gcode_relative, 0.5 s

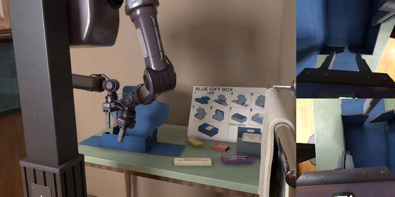R 312 4 839, -1 35 -94, 100 2 0, 3. L 399 105 875, -11 0 -99, -99 -1 11, 59. Base. Camera -649 -575 1226, 90 40 -17, 40 -92 -3

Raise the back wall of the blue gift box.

T1 G91 G1 X-1.2 Y0.6 Z0.2 A0.0 B-0.5 C0.0 S25.6
T2 G91 G1 X-4.1 Y-1.2 Z-14.5 A0.3 B-7.6 C-0.2 S59.6
M100 (base) -0.3 0.0 0.0
